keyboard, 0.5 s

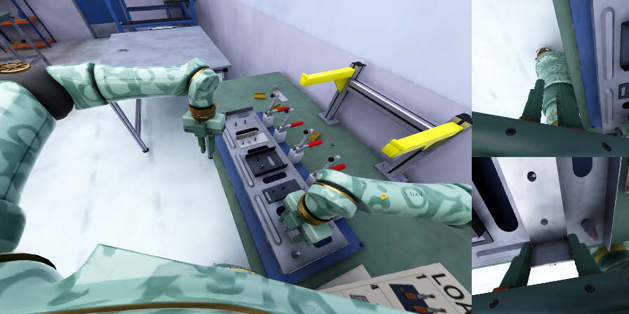R 148 476 113, -17 98 -7, 36 -1 -93, 50. L -91 387 334, -3 98 -18, 99 0 -17, 18. Base. Head 10 52. Camera 591, 0 79 62, 100 0 0

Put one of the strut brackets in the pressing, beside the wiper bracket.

R> a1 f18 s1 x10
